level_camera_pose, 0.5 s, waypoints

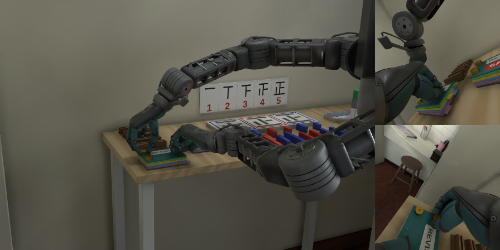R -123 499 1323, -1 100 -1, -96 -1 -29, 15, tips 15 32 124, 23 61 125, 6 62 125, -10 41 66. L -24 504 1332, -58 74 34, 63 67 -38, 0, tips 15 -49 122, 25 -50 126, 7 -51 126, -10 -41 62. Base. Camera 541, 0 30 95, 100 -2 0
R469625581499600499404499471015t500500500i500500500m500500500r500500500 L494626583442574534563567462000t500500500i500500500m500500500r500500500 B500500500

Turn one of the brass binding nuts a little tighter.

R470625581499600499407500537000t503525491i499490497m500485494r500500494 L494628583443575534564566461000i497507498m500506497r500500499
